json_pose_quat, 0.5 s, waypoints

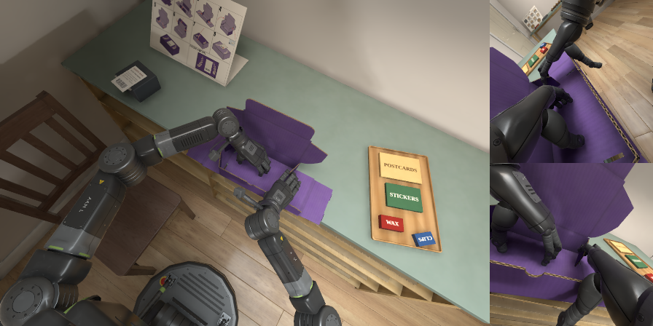R 601 -43 814, 27 18 -95, 95 -20 23, 96, tips 15 -36 106, 21 130 107, 2 131 108, -12 131 104, -31 125 83. L 629 67 817, 1 0 -100, -8 100 0, 74, tips 13 -6 125, 21 -92 126, 4 -97 125, -12 -94 122, -28 -95 107. Base. Camera 319 -62 1602, 37 18 -91, 54 -84 5
{"right": {"position": [0.601, -0.043, 0.814], "rotation": [0.017, 0.757, 0.633, 0.162], "gripper": 0.096, "thumb": [0.015, -0.036, 0.106], "index": [0.021, 0.130, 0.107], "middle": [0.002, 0.131, 0.108], "ring": [-0.012, 0.131, 0.104], "little": [-0.031, 0.125, 0.083]}, "left": {"position": [0.629, 0.067, 0.817], "rotation": [0.005, -0.041, 0.999, 0.001], "gripper": 0.074, "thumb": [0.013, -0.006, 0.125], "index": [0.021, -0.092, 0.126], "middle": [0.004, -0.097, 0.125], "ring": [-0.012, -0.094, 0.122], "little": [-0.028, -0.095, 0.107]}, "base": [0.000, 0.000, 0.000]}

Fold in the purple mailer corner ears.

{"right": {"position": [0.603, -0.037, 0.800], "rotation": [0.057, 0.763, 0.625, 0.158], "thumb": [0.016, -0.036, 0.106], "index": [0.019, 0.129, 0.108], "middle": [0.010, 0.127, 0.111], "ring": [-0.012, 0.131, 0.105], "little": [-0.031, 0.126, 0.083]}, "left": {"position": [0.627, 0.070, 0.803], "rotation": [-0.001, -0.042, 0.999, 0.003], "gripper": 0.078, "thumb": [0.015, -0.002, 0.125], "middle": [0.004, -0.098, 0.125]}}
